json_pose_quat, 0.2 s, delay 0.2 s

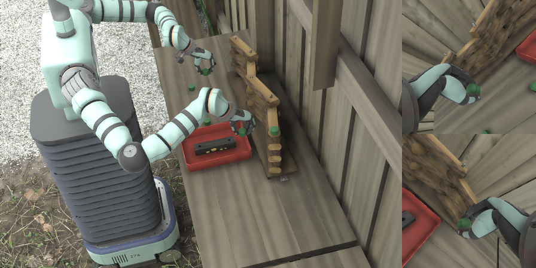R 527 -388 177, 0 0 -100, 100 0 0, 20, tips 13 19 104, 20 51 105, 6 51 106. L 476 -29 170, 0 0 -100, -100 1 0, 19, tips 13 -21 105, 20 -52 106, 6 -53 106. Base. Camera 284 -1520 1372, 6 70 -72, 97 -20 -11
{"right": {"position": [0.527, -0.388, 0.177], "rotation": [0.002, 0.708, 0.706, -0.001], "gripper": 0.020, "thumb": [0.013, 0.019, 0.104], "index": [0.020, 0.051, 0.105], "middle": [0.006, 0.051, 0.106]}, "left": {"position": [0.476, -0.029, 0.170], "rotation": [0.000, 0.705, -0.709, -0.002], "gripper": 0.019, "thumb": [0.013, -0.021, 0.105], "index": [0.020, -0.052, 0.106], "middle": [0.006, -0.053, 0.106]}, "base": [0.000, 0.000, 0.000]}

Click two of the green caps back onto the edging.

{"right": {"position": [0.576, -0.337, 0.241], "rotation": [0.001, 0.708, 0.706, -0.001], "gripper": 0.005, "thumb": [0.014, 0.025, 0.103], "index": [0.020, 0.049, 0.105], "middle": [0.006, 0.046, 0.104]}, "left": {"position": [0.557, -0.022, 0.233], "rotation": [-0.001, 0.705, -0.709, 0.000], "gripper": 0.005, "thumb": [0.013, -0.026, 0.104], "index": [0.020, -0.050, 0.105], "middle": [0.006, -0.051, 0.105]}}
